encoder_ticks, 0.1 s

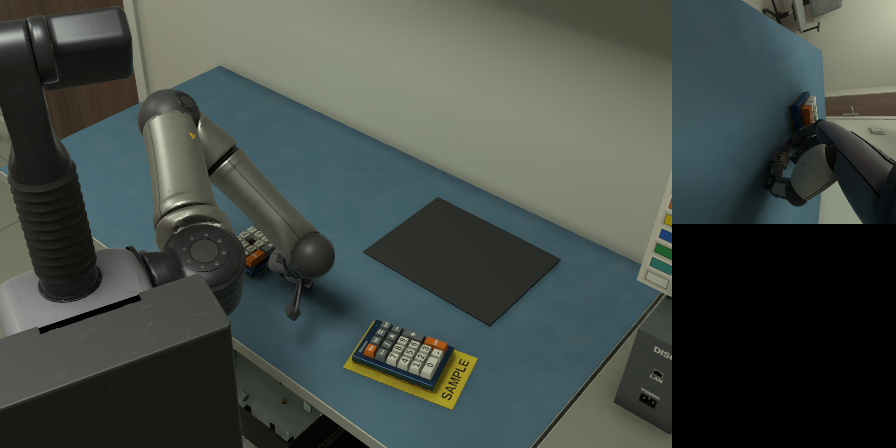R joints 107 7 -52 137 -41 88 -11, 289 -392 803, 20 -44 -88, 91 41 0, 7, tips 15 25 90, 15 52 91, 5 36 61, -8 34 54. Torso joints 720. Base. Camera -682 65 1787, 68 -38 -62, -48 -88 1
3265,2131,1457,3612,1577,3049,1926,7,15,25,90,15,52,91,5,36,61,-8,34,54,720,0,0,2048

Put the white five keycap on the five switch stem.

3281,2124,1431,3613,1537,3042,1956,3,15,27,90,15,48,91,5,36,59,-8,34,52,720,0,0,2048
